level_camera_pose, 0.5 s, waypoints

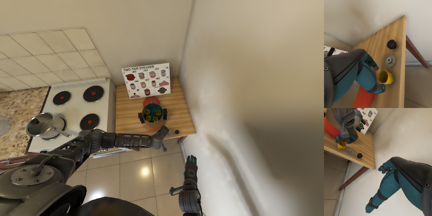R 165 763 -23, 20 98 8, 23 -13 96, 96, tips 15 -12 123, 21 106 124, 4 106 125, -13 107 122. L 5 887 221, -20 97 16, -65 -1 -76, 31, tips 15 -15 124, 15 -79 126, 6 -43 74, -10 -40 66. Base. Head 25 63. Camera 1740, 0 89 45, 100 0 0
R541691244520598508523487596096t500500500i500500500m500500500r500500500 L501722305480597516435499424031t500500500i500500500m500500500r500500500 B500500500 E500500

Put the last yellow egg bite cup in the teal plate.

L501727306480596517435500424031t499500500
